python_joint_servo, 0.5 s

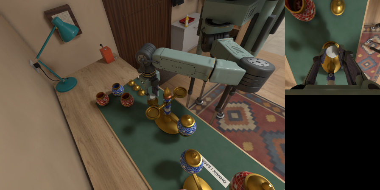R joints -52 100 79 116 76 96 27, 650 -57 134, -1 0 -100, -100 4 1, 37. Torso joints 612. Base. Camera 926 312 664, -34 -57 -75, -76 63 -14
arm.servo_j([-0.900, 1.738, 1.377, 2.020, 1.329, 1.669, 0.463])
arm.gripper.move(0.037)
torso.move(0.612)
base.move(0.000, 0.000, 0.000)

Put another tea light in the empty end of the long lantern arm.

arm.servo_j([-0.908, 1.729, 1.395, 2.016, 1.352, 1.660, 0.479])
arm.gripper.move(0.034)
